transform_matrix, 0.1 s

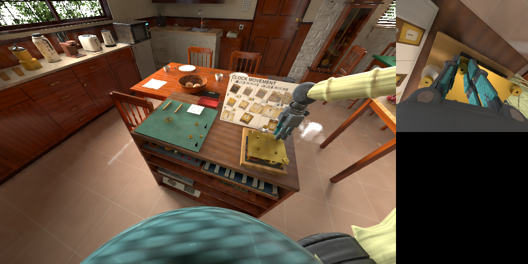R 549 -488 107, -1 -1 -100, -98 20 1, 20. Base. Camera 131 -11 605, 70 -8 -71, -11 -99 0
matrix: -0.196 -0.981 -0.009 0.549 -0.981 0.196 -0.006 -0.488 0.007 0.008 -1.000 0.107; gripper: 0.020
base: 0.000 0.000 0.000

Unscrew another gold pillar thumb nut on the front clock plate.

matrix: 0.278 -0.961 -0.007 0.550 -0.961 -0.278 0.004 -0.487 -0.006 0.006 -1.000 0.107; gripper: 0.012
